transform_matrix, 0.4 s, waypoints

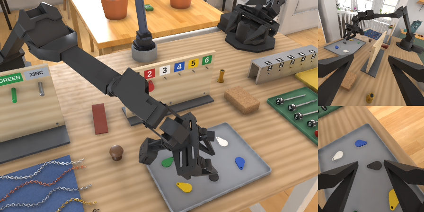R 587 -71 48, 20 60 -77, 90 -43 -10, 49. L 301 181 185, 30 -91 -28, -92 -35 16, 66. Camera 906 -350 558, -70 32 -64, 41 91 1
right matrix: 0.388 0.900 0.200 0.587 0.677 -0.425 0.601 -0.071 0.625 -0.098 -0.774 0.048; gripper: 0.049
left matrix: 0.242 -0.924 0.298 0.301 -0.216 -0.350 -0.911 0.181 0.946 0.156 -0.284 0.185; gripper: 0.066

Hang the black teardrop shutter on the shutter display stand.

right matrix: 0.328 0.910 0.253 0.591 0.704 -0.414 0.577 -0.068 0.630 -0.011 -0.777 0.034
left matrix: 0.238 -0.924 0.300 0.301 -0.215 -0.352 -0.911 0.181 0.947 0.152 -0.282 0.185
